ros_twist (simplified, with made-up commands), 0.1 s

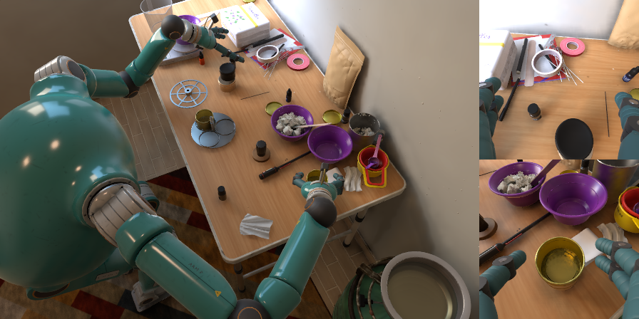R 594 -290 90, 51 58 -64, 75 -67 -1, 81, tips 0 -48 146, 12 49 147, -12 51 147. L 645 268 148, 78 -10 -62, -13 -99 0, 126, tips 0 75 145, 12 -74 147, -12 -74 147. Base. Camera 163 -665 1030, 25 49 -84, 85 -52 -5

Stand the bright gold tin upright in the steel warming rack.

right_twist: {linear: {x: 0.000, y: 0.007, z: -0.052}, angular: {x: 0.00, y: 0.00, z: 0.00}}
right_gripper: {position: 0.070}
right_thumb: {thumb_x: 0.000, thumb_y: 0.000, thumb_z: 0.000}
right_index: {index_x: 0.000, index_y: -0.039, index_z: 0.000}
right_middle: {middle_x: 0.000, middle_y: -0.036, middle_z: 0.000}
left_twist: {linear: {x: 0.000, y: 0.000, z: 0.000}, angular: {x: 0.00, y: 0.00, z: 0.00}}
left_gripper: {position: 0.126}
left_thumb: {thumb_x: 0.000, thumb_y: 0.000, thumb_z: 0.000}
left_index: {index_x: 0.000, index_y: 0.000, index_z: 0.000}
left_middle: {middle_x: 0.000, middle_y: 0.000, middle_z: 0.000}
cmd_vel: {linear: {x: 0.000, y: 0.000}, angular: {z: 0.00}}
